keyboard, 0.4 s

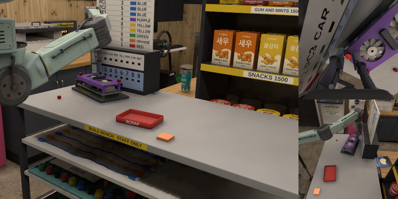R -239 306 1499, 3 100 4, -11 4 -99, 22. Base. Camera 400, 1 29 96, 100 -4 0

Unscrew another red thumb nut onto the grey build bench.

> a1 i1 e50 j2 x14
